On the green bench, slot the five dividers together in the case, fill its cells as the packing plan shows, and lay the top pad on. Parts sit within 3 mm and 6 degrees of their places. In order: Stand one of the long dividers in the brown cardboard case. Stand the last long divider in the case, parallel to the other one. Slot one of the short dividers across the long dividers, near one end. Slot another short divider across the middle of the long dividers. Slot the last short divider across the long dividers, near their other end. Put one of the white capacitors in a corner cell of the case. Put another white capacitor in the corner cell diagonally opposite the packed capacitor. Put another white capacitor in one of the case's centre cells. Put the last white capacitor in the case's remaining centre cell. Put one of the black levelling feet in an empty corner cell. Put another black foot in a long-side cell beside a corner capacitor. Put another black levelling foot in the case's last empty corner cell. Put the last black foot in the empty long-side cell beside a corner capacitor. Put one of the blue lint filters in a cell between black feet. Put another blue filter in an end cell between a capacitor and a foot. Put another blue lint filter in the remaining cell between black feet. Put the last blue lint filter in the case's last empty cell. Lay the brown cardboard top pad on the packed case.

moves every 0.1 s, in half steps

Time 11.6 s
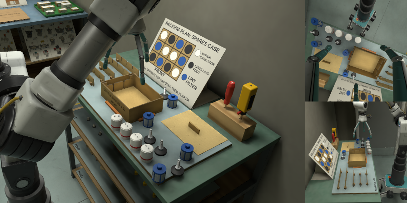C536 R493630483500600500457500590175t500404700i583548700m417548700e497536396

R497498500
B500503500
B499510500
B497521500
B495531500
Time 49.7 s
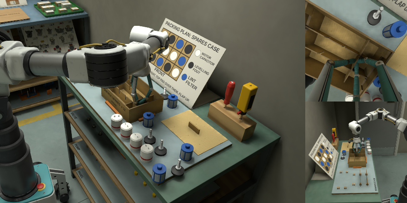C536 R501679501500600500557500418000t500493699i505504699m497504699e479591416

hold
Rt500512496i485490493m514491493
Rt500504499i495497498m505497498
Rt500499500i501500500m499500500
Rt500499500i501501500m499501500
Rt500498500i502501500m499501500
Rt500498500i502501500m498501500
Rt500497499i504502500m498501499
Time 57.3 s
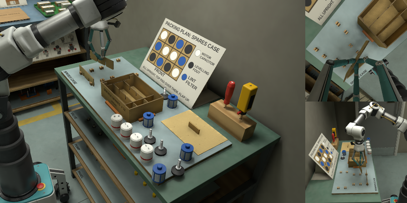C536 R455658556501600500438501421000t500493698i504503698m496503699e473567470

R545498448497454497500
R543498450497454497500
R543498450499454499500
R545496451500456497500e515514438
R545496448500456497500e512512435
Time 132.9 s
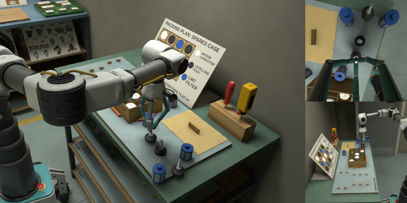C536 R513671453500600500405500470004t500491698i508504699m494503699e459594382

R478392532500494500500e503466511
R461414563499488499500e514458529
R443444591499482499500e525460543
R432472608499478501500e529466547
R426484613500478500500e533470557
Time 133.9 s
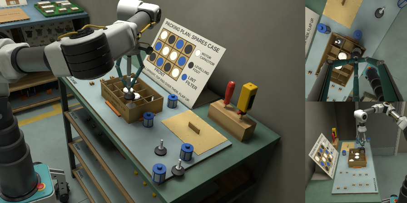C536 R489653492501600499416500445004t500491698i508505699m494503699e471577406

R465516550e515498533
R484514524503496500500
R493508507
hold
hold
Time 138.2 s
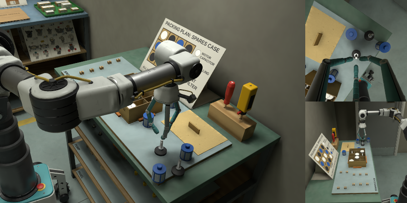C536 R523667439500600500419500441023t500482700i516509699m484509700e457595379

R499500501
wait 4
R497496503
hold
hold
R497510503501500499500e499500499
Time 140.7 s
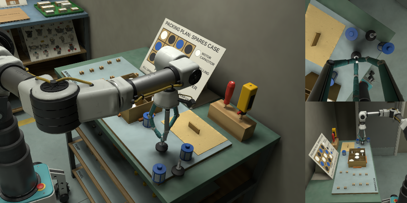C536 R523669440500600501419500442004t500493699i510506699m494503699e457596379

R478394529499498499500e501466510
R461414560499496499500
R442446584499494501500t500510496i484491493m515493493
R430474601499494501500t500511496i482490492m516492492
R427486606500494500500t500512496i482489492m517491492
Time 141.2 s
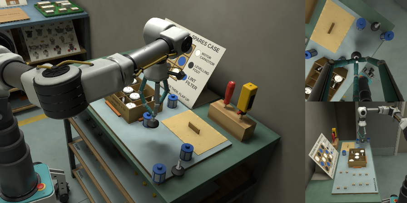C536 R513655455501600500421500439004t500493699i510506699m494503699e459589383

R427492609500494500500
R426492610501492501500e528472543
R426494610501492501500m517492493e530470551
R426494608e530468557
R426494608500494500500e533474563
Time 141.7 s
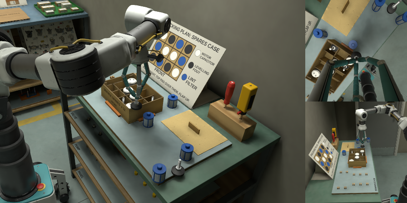C536 R497654480501600500424500435003t500494699i510506699m494503699e466582395

R426492608500494500500e533472571
R426492610501492501500e531472576
R424494609501494501500e528470581
R426494608501494501500e527474588
R426494608500494500500e524474594
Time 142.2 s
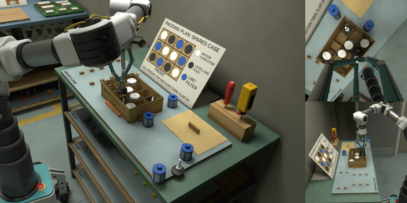C536 R481653504500600499428500431003t500494699i510506699m494503699e473574414

R429494605500492500500e520476592
R435496596e514478589
R449506571503496500500i481490492m518492492
R467516546
R484514521501498501500
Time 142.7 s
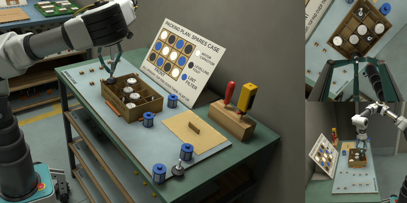C536 R470655521501600500430500428003t500494699i510506699m494503699e477570433

R493506507
hold
hold
R497498500
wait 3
R497500500
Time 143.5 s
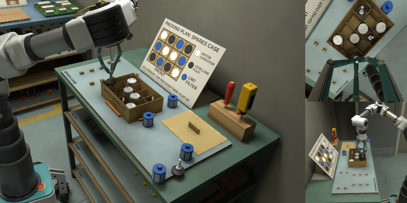C536 R469655521500600500431500428003t500494699i510506699m494503699e477571434

hold
hold
Rt501511496m518493492
hold
hold
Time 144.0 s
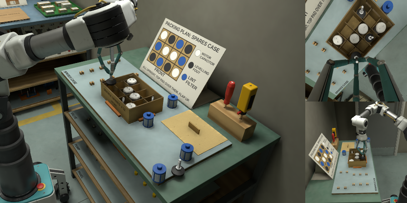C536 R469656521500600500431500428004t500494699i510506699m494504699e477571434

hold
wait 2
R494516503
R493536504
R494556503
R497566503501502499500
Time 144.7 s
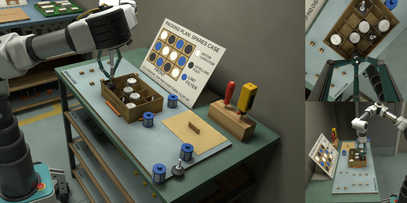C536 R469663522500600500430500428004t500494699i510506699m494504699e478573435

R497566503
R499556504501500499500
R499540504e506514506
R497526503t501508498i485492494m513495495e503508503
R496512501t500503499i495497498m505498498
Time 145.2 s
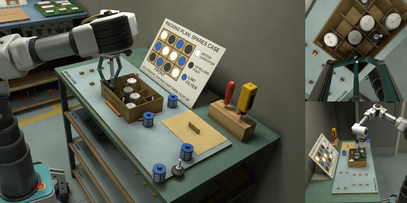C536 R469673522500600500430500428004t500493699i510506699m494504699e480578437

Rt500499500i501500500m499500500
R497500500i501501500m499501500
Rt500498500i501501500m499501500
Rt500498500i502501500m498501500
Rt500494500i504502500m495503500
Rm495503500
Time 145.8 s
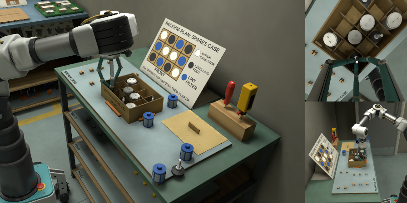C536 R469674522500600500430501428012t500489699i513508700m491505699e480578437

Rt500496500i501500500m495503500
R497494503i498499500m495502501
R497468503i498499500m495502501
R500440497t500497500i501501500m492503501
R516428473500498500500m495502500
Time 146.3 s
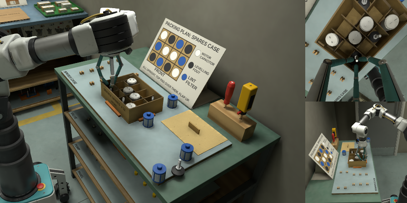C536 R469670522500600500430500428020t500484699i514508700m485509700e479576436

R534438445500496500500t500497500i502501500m499501500
R551462417500494500500
R563484401500492500500e479518398
R566496392497492500500
R566500392497492500500
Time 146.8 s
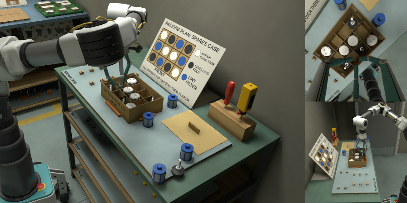C536 R481662504500600501434500425024t500482699i516509700m484510700e475577416

R566500392499492499500
R567502394499492499500
R567502394499492499500e462532412
R567502394499492499500e462530423
R567500394499492499500e460530427
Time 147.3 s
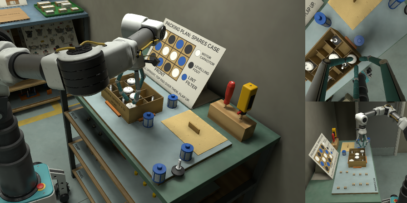C536 R496662480500600501439501421024t500482699i516509700m484510700e468585395

R567500394497492500500e464532437
R567500394497492500500e466530444
R567500394500492500500e467528451
R566500392499492499500
R566500392499492499500
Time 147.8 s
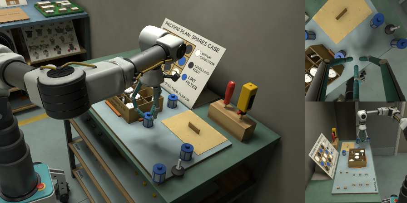C536 R512663456500600501444500417024t500482699i516509700m484510700e460591383

R567500394499492499500
R567500394499492499500
R567500394499492499500
R566500395499492499500
R564500396499492499500e497502497
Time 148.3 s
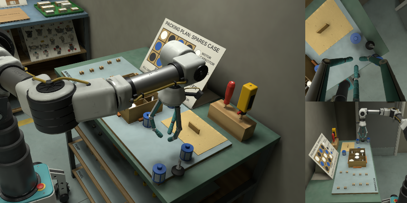C536 R528664431500600501449500414024t500482699i516509700m484510700e456596378

R558502405499492499500
R541512430
R523520458
R509518483
hold
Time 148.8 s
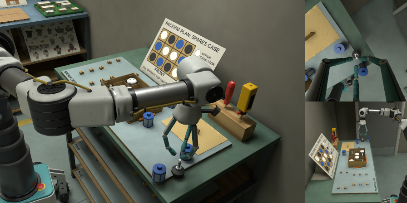C536 R537667417500600500452500412024t500482699i516509700m484510700e456597378

hold
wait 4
R496496501
hold
hold
R497508503500498500500
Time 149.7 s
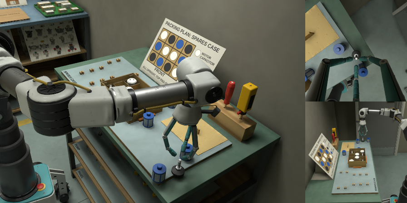C536 R537667417500600500452500412024t500482699i516509700m484510700e456597378

R496522504
R497532503
R496532501t500502500i497498500m503498500
R496524501t500504500i495497500m505497500
R496516501t500504500
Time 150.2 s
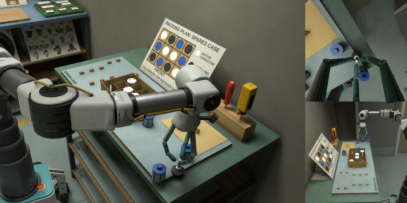C536 R537674417500600500453500412017t500484699i512507700m487508700e456598378

Rt500504501i495497500m505497500
R497502500t500504501i495497500m505497500
Rt500505500i495497500m505497500
Rt500506500i499499500m505497500
R497498503t500503499m501500499
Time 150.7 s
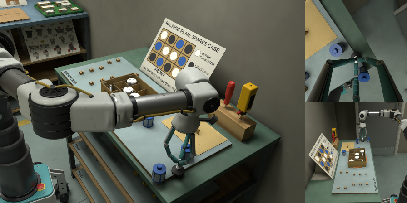C536 R537675417500600500453500412007t500490700i509505701m492505700e456599377

Rt500506498i491495496m507496497
Rt500510496i483491493m513492494
R496492501
R496466501i485492494
R494436506i486492494
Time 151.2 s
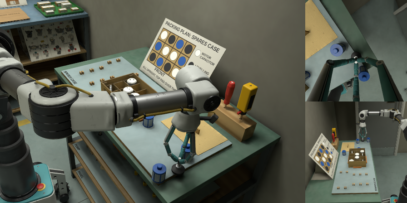C536 R537673417500600500453500412005t500491700i508504700m493504700e456598377

R488412528500496500500
R478410558499492501500
R469432589499486501500t500510496i485492494m514492494e519470526
R460460611499482501500t500511495i483491493m516491493e523474530
R455480621500480500500t500512495i482490492m517490492e526478533
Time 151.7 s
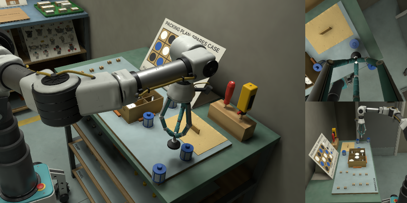C536 R532658433500600499461499408004t500492699i508504700m493505700e458593381

R454486625500480500500t500513495i481490491m518489491e526476536
R454488625500482500500
R454488625500482500500i480490491m518490492
R454490625501480501500i481490492
R454490625501480501500
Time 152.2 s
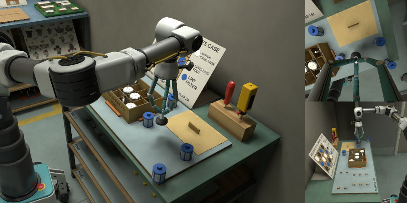C536 R522656461500600499475499403004t500492699i508504700m493505699e465587391

R454490625501480501500e533478560
R454488625501482499500e533472568
R454488625501482499500
R454488625501480499500
R454490625501480501500
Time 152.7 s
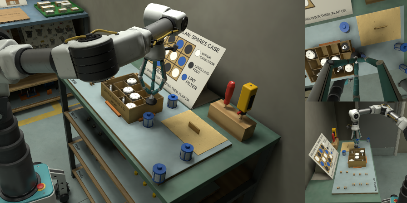C536 R512654489500600499490499400004t500492699i508504700m494505699e473581408

R455490624501480501500
R454488625501482501500t500512496i480491492e525482592
R454488622501482499500e521482597
R455488621501482499500e517484598
R460494611501482499500e513490591
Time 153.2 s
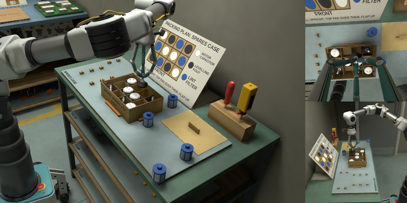C536 R503653517500600499505499400004t500492699i508504700m494505699e479577429

R467504584501486501500e510502565
R478514552
R488514522
R494508508501498499500
R497500503
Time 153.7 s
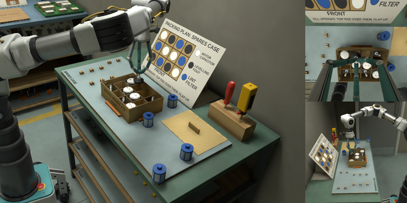C536 R500655526500600499510499401004t500492699i508504700m494505699e480577440

hold
Ri479491491m517489492
hold
hold
hold
hold
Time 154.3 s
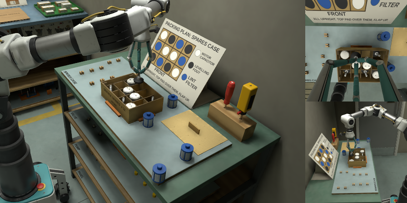C536 R500655526500600500510500401004t500492699i507504700m493504699e480577439

R497516497
R499536496
R499558496
R497568500
R497568503
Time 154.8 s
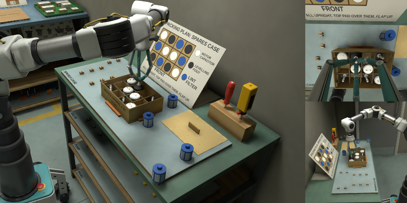C536 R500666526500600500510500401004t500492699i507504700m493504699e481581439

R496560504
R496542504
R497526503t500509497i484493493m514492494
R497512503t500503499i495498498m505497498
Rt500499500i501500500m499500500
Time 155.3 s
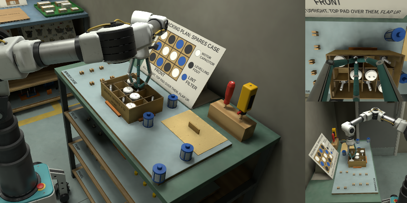C536 R500674526500600500510500401005t500491699i508505700m493505699e483586440

R497500500t500499500i501501500m499501500
Rt500498500i501501500m498501500
Rt500498500i501501500m498501500
Rt500495500i505503500m496502500
Ri504502500m496502500
Rt500498500
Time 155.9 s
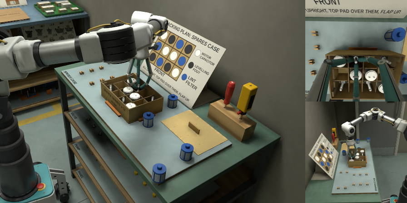C536 R500674526500600500510500401016t500485699i513508700m488507700e483586440

R497492500
R497468500e496486496
R503442500t500497500i502501499m498501500e493476493
R523430492t500495500i504502499m495502500e492474489
R551436481t500495500m496502500e495484489
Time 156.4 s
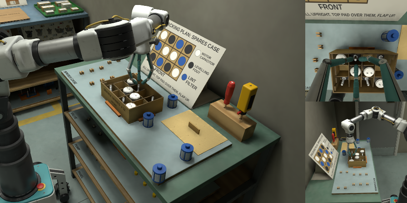C536 R501666526500600500510500401022t500482699i515509699m485509700e482582439

R581464469e499500487
R600488462
R610504458500502500500
R611506457
R607506458
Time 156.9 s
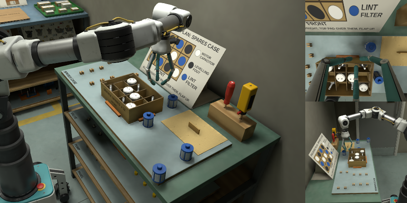C536 R523663517499600500510500400027t500479699i517510699m483510700e482584438

R597508462
R568516473
R538522485
R514518495
hold
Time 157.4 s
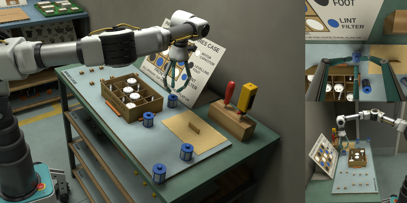C536 R538667511499600500510500400027t500480699i517510699m483510700e483589440

R497500500
hold
hold
R496508501
R494520503501498499500
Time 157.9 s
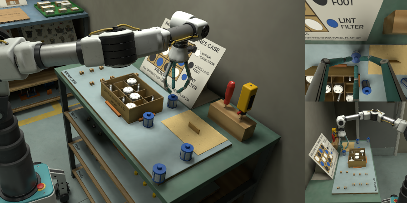C536 R538668511500600500509500400027t500479699i517510699m483510700e484589440

R493528501
R494528500t500502500i498499500m503498500
R496520501500500500500t500508500i493496500m508496500
R499514501t500501500i499500500m502499500
R499508501t500505498i493496498m507496497
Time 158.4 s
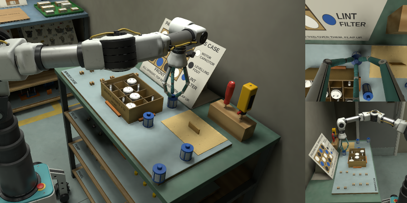C536 R537674512500600501510501401017t500485699i513507699m488507700e484592439

Rt500510497i487493496m513492495
Rt500515495i482490493m518490493
Ri484491494
hold
Rt500511497
hold
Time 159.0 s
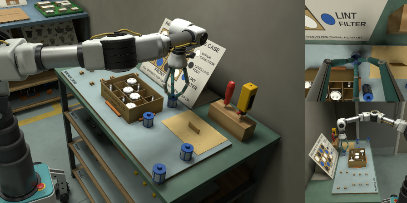C536 R538674511500600501510501401011t500488698i510506698m490505698e484592439

R496492501
R497466500
R494432500
R480402502e487454498
R459390506
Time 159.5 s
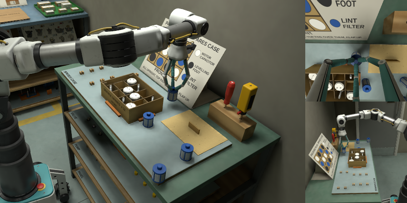C536 R536663512500600501510501401011t500488698i510506698m490505698e483588439

R423410510
R394440514
R377468513499500501500
R380482513
R405498511
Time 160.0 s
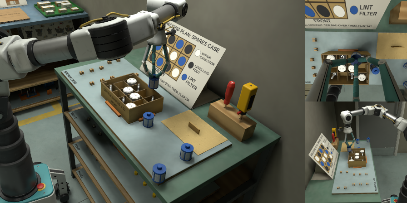C536 R513652514501600500510500401011t500488698i510506698m490505698e480579432

R438512507
R467514504
hold
hold
Rm516493494
